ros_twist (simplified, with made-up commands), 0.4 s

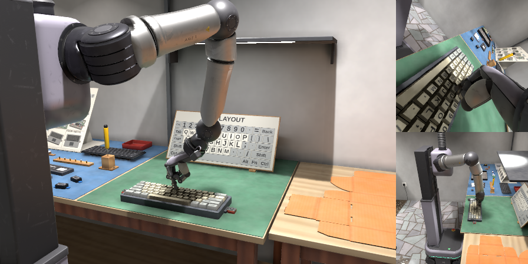R 356 -143 39, 0 1 -100, 0 100 1, 0, tips 18 37 68, 15 39 104, 5 37 63, -8 34 55. Base. Camera -497 -587 421, 89 39 -22, 40 -92 -1

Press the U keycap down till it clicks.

twist: {linear: {x: 0.001, y: -0.047, z: 0.000}, angular: {x: 0.00, y: 0.00, z: 0.00}}
gripper: {position: 0.000}
thumb: {thumb_x: 0.000, thumb_y: 0.000, thumb_z: 0.000}
index: {index_x: -0.001, index_y: 0.003, index_z: 0.001}
middle: {middle_x: 0.000, middle_y: 0.000, middle_z: 0.000}
ring: {ring_x: 0.000, ring_y: 0.000, ring_z: 0.000}
cmd_vel: {linear: {x: 0.000, y: 0.000}, angular: {z: 0.000}}
